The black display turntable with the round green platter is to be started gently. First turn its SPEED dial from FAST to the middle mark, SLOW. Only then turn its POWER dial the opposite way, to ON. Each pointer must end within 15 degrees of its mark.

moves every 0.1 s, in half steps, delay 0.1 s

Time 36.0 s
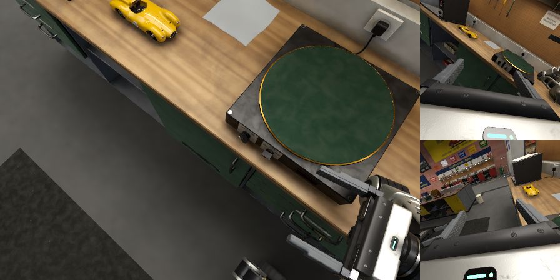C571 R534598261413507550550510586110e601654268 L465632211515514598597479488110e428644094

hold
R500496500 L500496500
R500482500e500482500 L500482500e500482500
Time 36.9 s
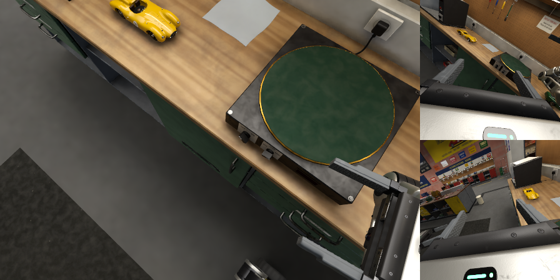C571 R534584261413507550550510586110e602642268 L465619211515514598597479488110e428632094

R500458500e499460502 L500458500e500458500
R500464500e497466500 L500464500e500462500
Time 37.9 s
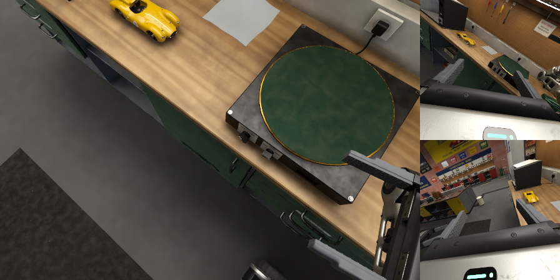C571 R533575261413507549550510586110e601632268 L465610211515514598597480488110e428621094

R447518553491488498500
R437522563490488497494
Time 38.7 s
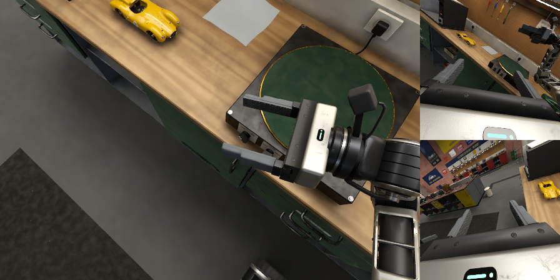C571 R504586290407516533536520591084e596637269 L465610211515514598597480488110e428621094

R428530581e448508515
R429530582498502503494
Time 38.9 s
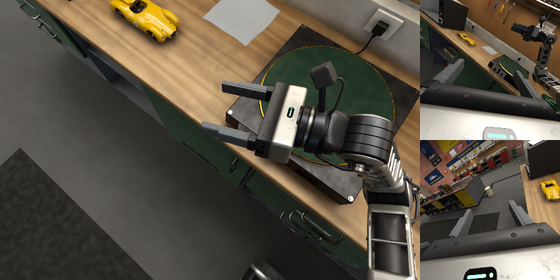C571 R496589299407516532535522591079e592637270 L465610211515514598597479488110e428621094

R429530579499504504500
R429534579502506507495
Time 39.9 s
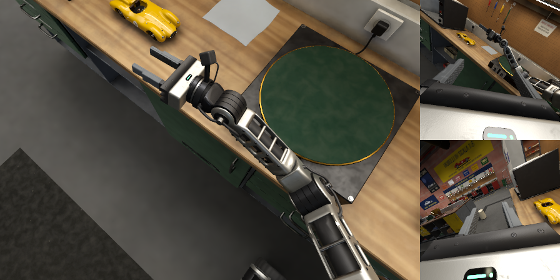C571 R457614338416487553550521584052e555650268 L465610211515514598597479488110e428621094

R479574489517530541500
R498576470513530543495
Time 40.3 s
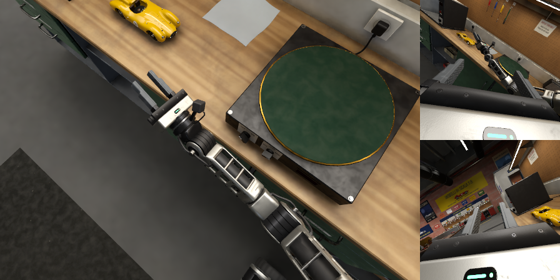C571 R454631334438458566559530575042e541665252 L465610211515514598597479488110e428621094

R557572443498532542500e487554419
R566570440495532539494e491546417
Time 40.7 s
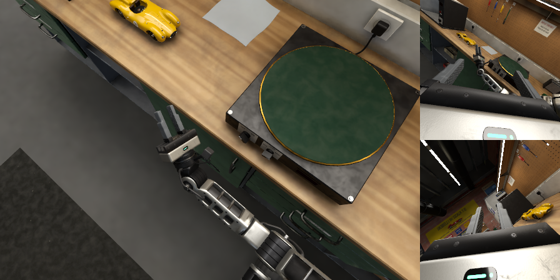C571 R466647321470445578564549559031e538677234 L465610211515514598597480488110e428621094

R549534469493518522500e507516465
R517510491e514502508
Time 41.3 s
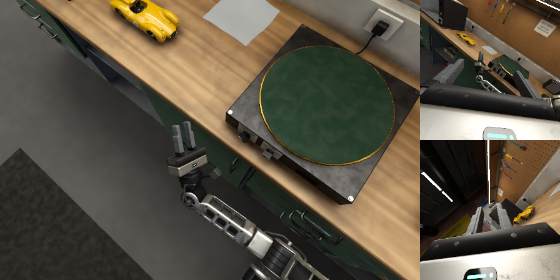C571 R476654315488446583562561549026e542681229 L465610211515514598597479488110e428621094

R594556453481530531500
R601556457478532531500
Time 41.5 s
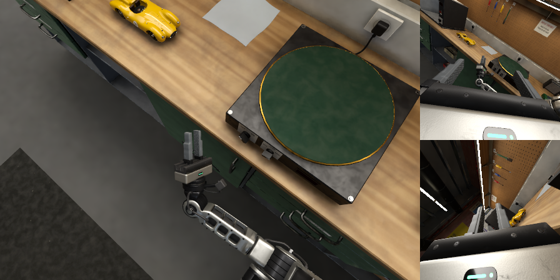C571 R486660310503450587560570538026e544684224 L465610211515514598597479488110e428621094

R606554460478534531500e516516447
R606552463477536530500e526512469
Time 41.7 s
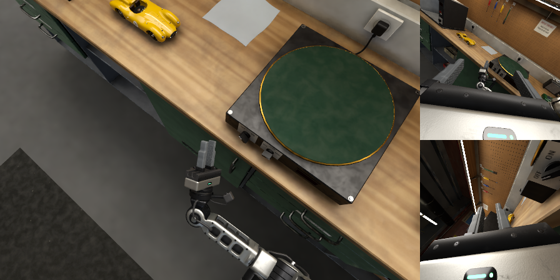C571 R497666305519459589555580525026e545686216 L465610211515514598597479488110e428621094

R607550466475536529500e532512484
R606548470474536528500e531510486
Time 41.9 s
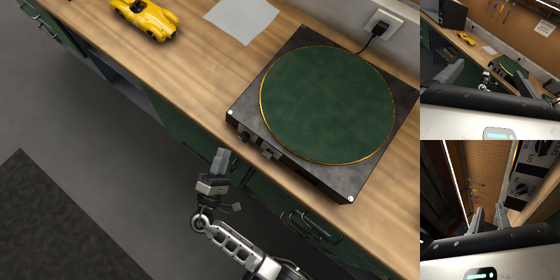C571 R509671301535471589548587510026e548688212 L465610211515514598597479488110e428621094

R597544476473534525500e521506483
R583536481477530520500e515504484
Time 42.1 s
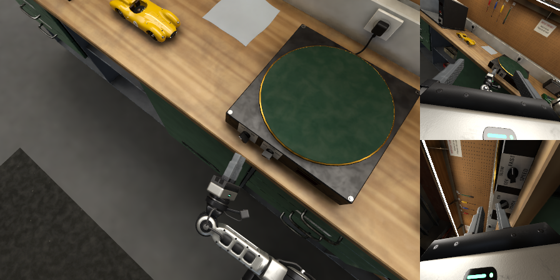C571 R520677298548484586539592495026e552689210 L465610211515514598597479488110e428621094

R564526486483522515500e515504494
R543518490489516511500e511502499
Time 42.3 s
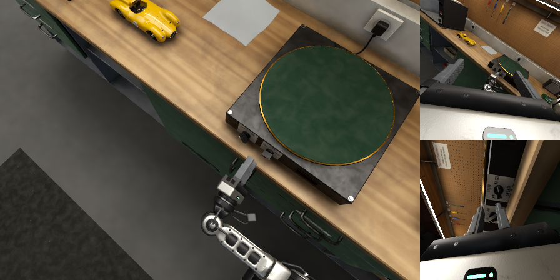C571 R528680296557494582532594484026e554690208 L465610211515514598597479488110e428621094

R525510494492510507500
hold
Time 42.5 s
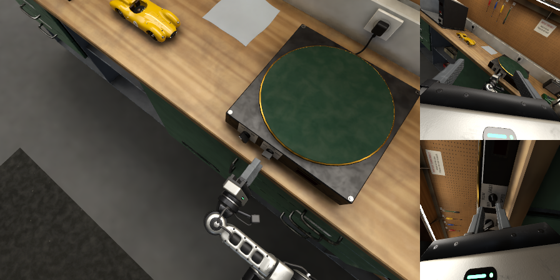C571 R532682295562500579527594479026e555690208 L465610211515514598597480488110e428621094

hold
hold
R513504515503500500500
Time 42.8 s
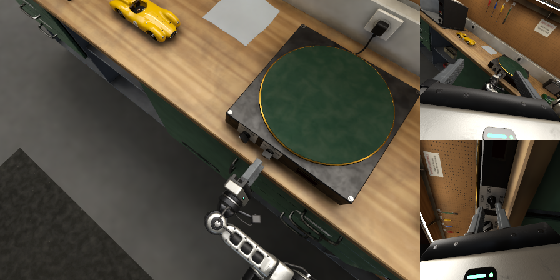C571 R533682295562501578527594478026e555690208 L465610211515514598597479488110e428621094

R526508528
R527506531
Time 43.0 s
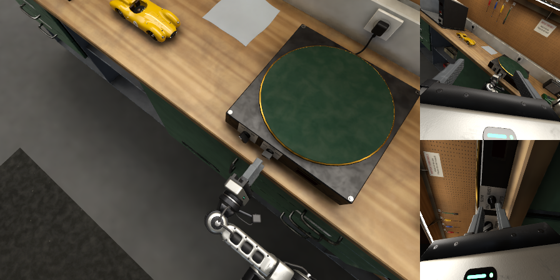C571 R534683296562500578527594479026e556690209 L465610211515514598597479488110e428621094

R522502527
R515498519
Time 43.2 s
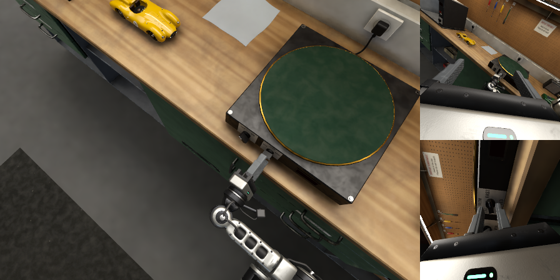C571 R537683300562499578527594479026e558690210 L465610211515514598597479488110e428621094

R510500510
hold
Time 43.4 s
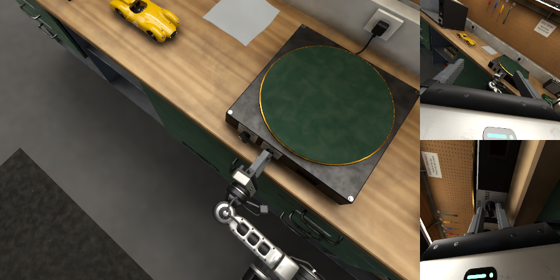C571 R539683302562499578527594479026e559690212 L465610211515514598597479488110e428621094

hold
R500500500500500500474
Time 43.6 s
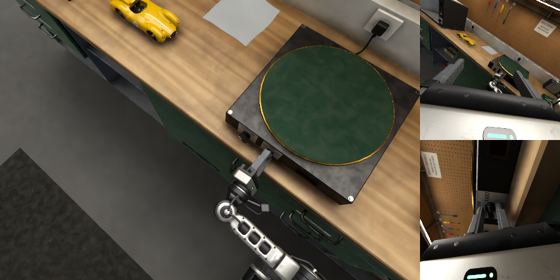C571 R539683303562500578527594479026e559690212 L465610211515514598597479488110e428621094

hold
hold
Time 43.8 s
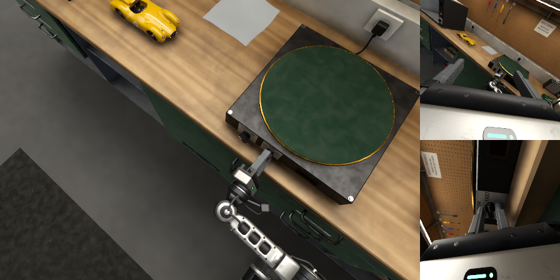C571 R540683303562500578527594479011e559690212 L465610211515514598597479488110e428621094

hold
R499498502498500496500
R499498502485500481500
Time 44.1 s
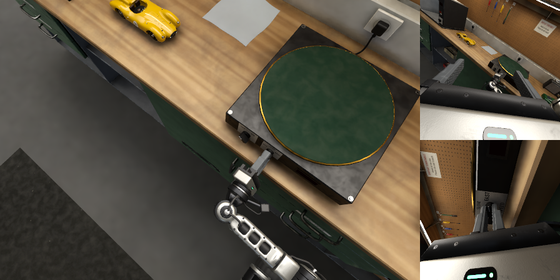C571 R540683303562500578527594479011e559690212 L465610211515514598597479488110e428621094

R499498502468500460500
R499498502453500439500
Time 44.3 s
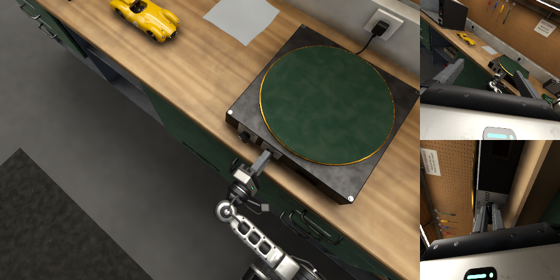C571 R540683303562500578533591474011e559690212 L465610211515514598597479488110e428621094

R499498502443500426500
R499500502438500423500
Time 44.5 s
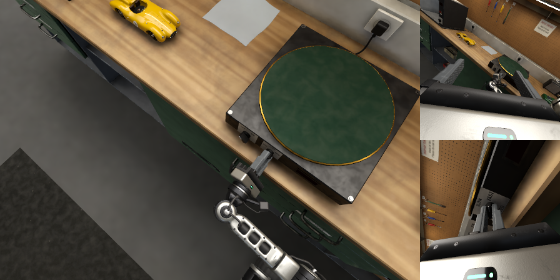C571 R540683303562500578551576459011e559690212 L465610211515514598597479488110e428621094

R500500500440500424500
R500500500449500435500
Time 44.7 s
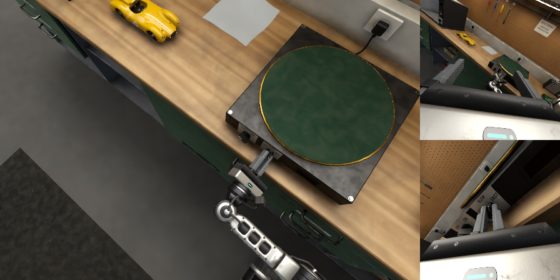C571 R539683303562500578569546445011e559690212 L465610211515514598597480488110e428621094

R500500500464500452500
R500500500479500474500
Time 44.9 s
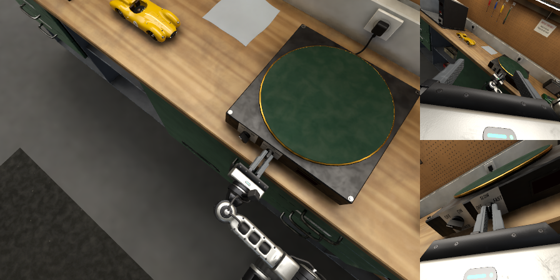C571 R539683303562500578577515438011e559690212 L465610211515514598597479488110e428621094

hold
hold
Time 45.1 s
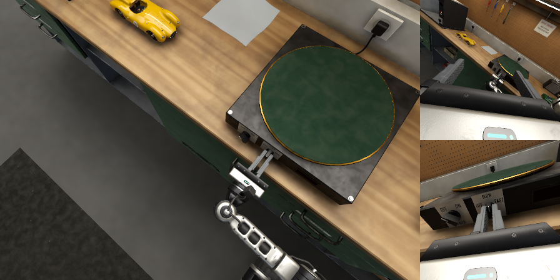C571 R539683303562500578578501438011e559690212 L465610211515514598597479488110e428621094

R500500500500500500517
hold
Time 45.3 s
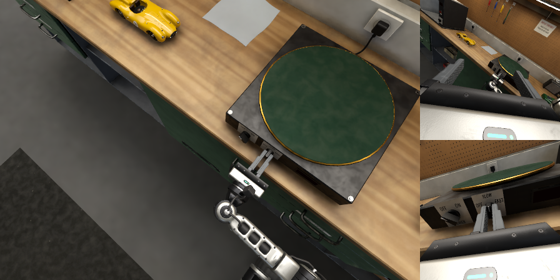C571 R539683303562500578578501438011e559690212 L465610211515514598597479488110e428621094

hold
hold
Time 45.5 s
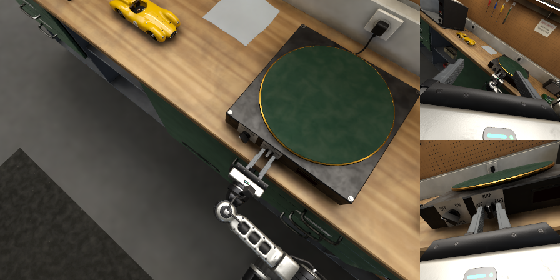C571 R539683303562500578578500438028e559690212 L465610211515514598597479488110e428621094

R498500499
R490500490496500495500
R482500481493500490500
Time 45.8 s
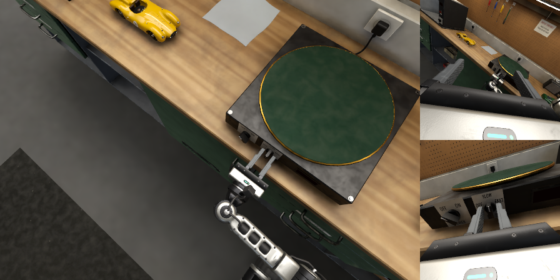C571 R539683303562500578578501438028e559690212 L465610211515514598597479488110e428621094

R475500481486500482500
R465500486479500474500
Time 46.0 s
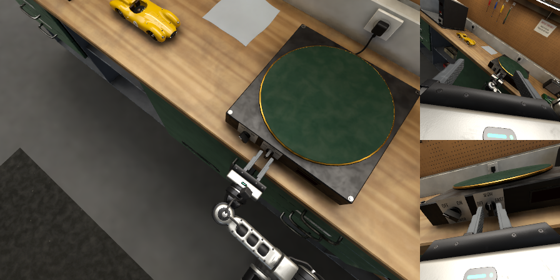C571 R537683300562499578578496438028e558690211 L465610211515514598597479488110e428621094

R457500500476500472500
R452500513475500471500
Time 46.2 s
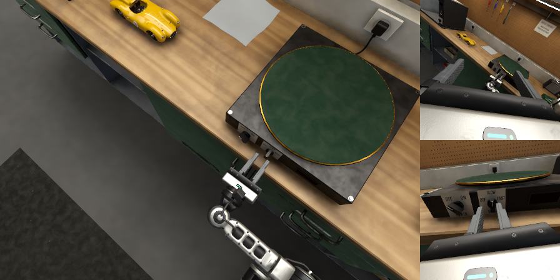C571 R534683299562499578577483439028e555690210 L465610211515514598597480488110e428621094

R448500525476500469500
R449500534478500470500
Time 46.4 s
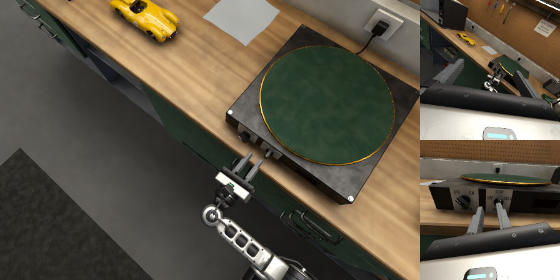C571 R528683300562500578574469441028e551688212 L465610211515514598597479488110e428621094

R456500534476500472500
R463500532476500472500
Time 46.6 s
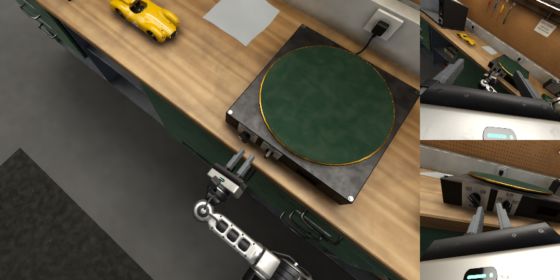C571 R522683304562499578570455444028e545686217 L465610211515514598597479488110e428621094

R473500525476500472500
R487500517478500473500
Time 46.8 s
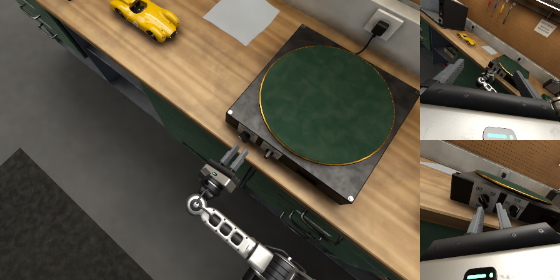C571 R518683307563499578564443448028e541684220 L465610211515514598597480488110e428621094

R495500509487500485500
R499500504495498496500
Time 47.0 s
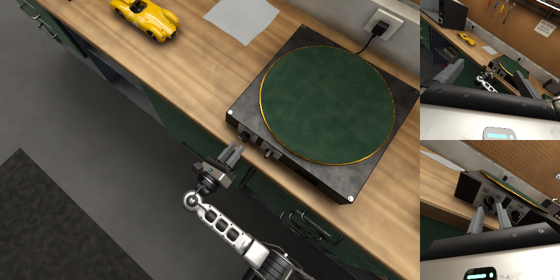C571 R516683309563499578557432454028e539682222 L465610211515514598597479488110e428621094

hold
R500500500500500500500
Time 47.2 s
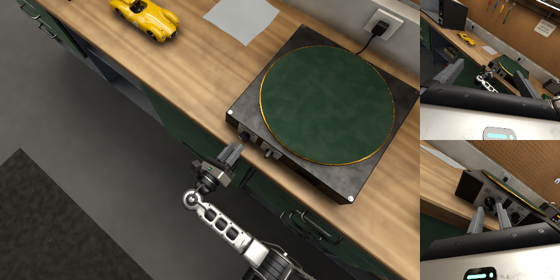C571 R516683310562500578555430456028e539682222 L465610211515514598597479488110e428621094

hold
hold
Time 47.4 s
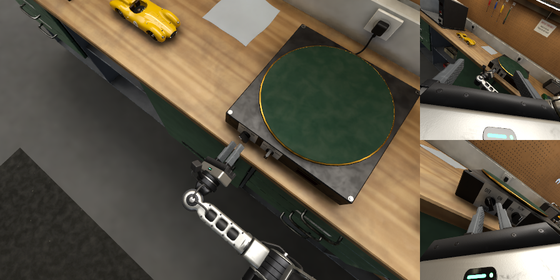C571 R516683310562500578555430456028e539682222 L465610211515514598597479488110e428621094

R508500509500500500497
R517500518
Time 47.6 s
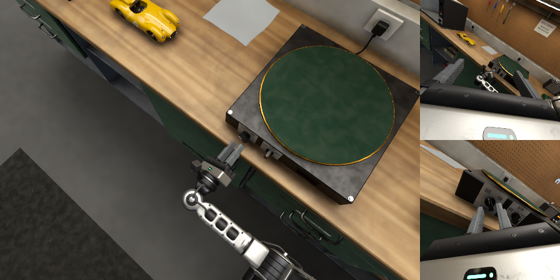C571 R516683310562500578555430456028e539682222 L465610211515514598597479488110e428621094

R522500524
R520500523
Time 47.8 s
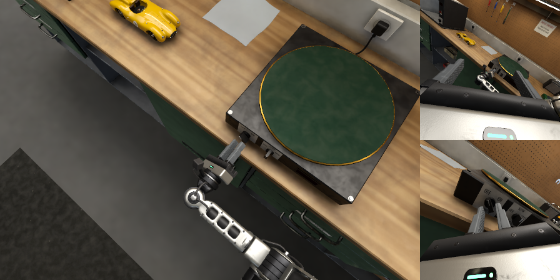C571 R518683312562500578555430456025e540682223 L465610211515514598597479488110e428621094

R515500519
R509500512
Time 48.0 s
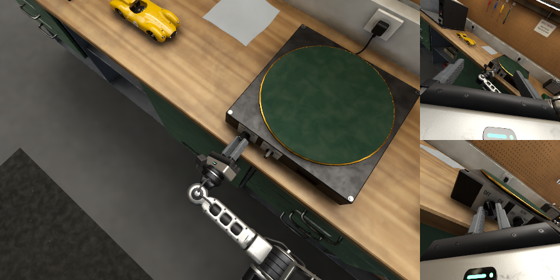C571 R520683315562500578555430456025e541682225 L465610211515514598597479488110e428621094

R504500505
hold
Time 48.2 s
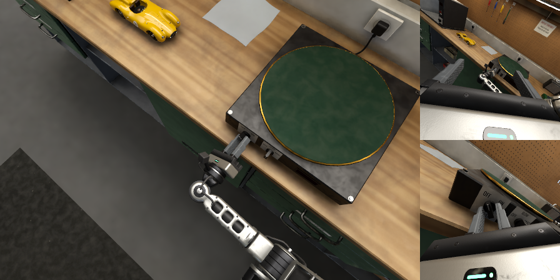C571 R522683316562500578555430456025e541682225 L465610211515514598597479488110e428621094

R500500500500500500475
hold
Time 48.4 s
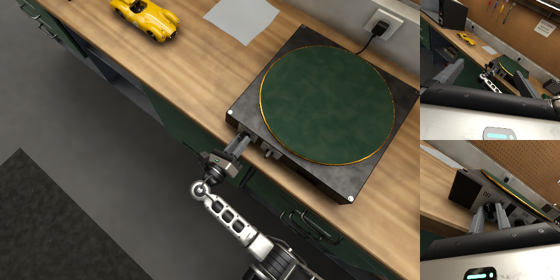C571 R522683316562500578555430456025e541682225 L465610211515514598597479488110e428621094

hold
hold
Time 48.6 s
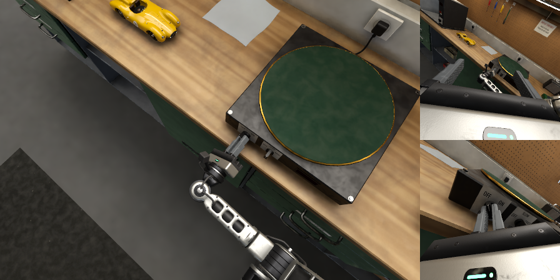C571 R522683316562500578555430456011e541682225 L465610211515514598597479488110e428621094

R500498500503500502500
R500498500515500519500
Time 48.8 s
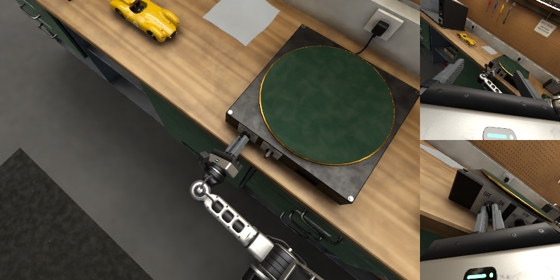C571 R522683316562500578556430456011e541682225 L465610211515514598597479488110e428621094

R500498500532500540500
R500498500546500558500
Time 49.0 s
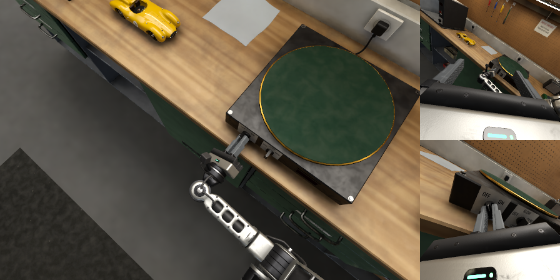C571 R522683316562500578562440450011e541682225 L465610211515514598597479488110e428621094

R500498500555500570500
R500498500560500573500
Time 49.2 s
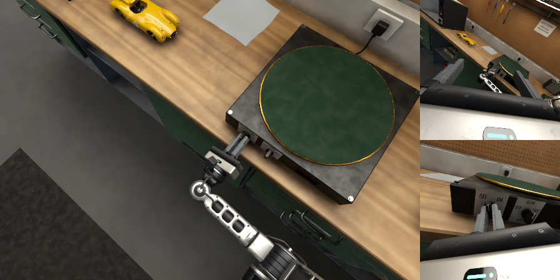C571 R522683316562500578574467441011e541682225 L465610211515514598597479488110e428621094

R500498500561500575500
R500498500561500575500
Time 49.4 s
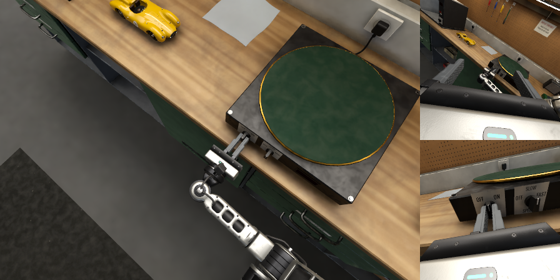C571 R522683316562500578578503438011e542682226 L465610211515514598597479488110e428621094

R500498500558500572500
R500498500549500561500
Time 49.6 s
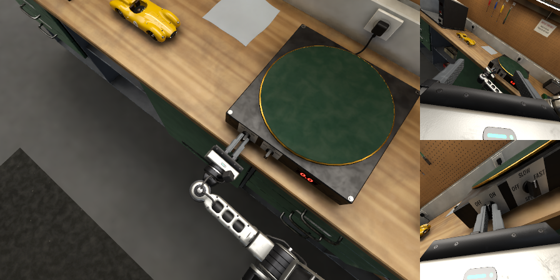C571 R522683316562500578572539442011e542682226 L465610211515514598597479488110e428621094

R500498500536500545500
R500498500521500526500
